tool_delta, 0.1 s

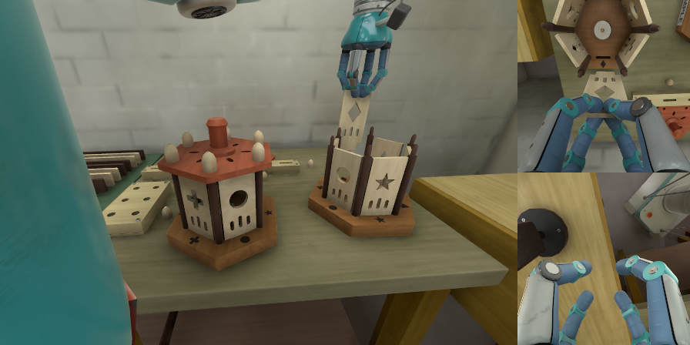R 429 19 -115, 0 100 -1, -58 1 82, 39, tips 0 -26 123, 26 0 123, 0 26 123, -26 0 123. L 201 29 445, 1 100 1, -69 2 -72, 5, tips 0 9 122, 10 0 122, 0 -9 122, -9 0 122. Base. Head 52 24. Camera 254, -1 42 91, 100 2 0

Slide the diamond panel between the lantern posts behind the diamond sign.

R500500500500500500499t500500500i499500500m500500500r500500500 L500501543500500500495t500479485i471500477m500531474r529500476 B500500500
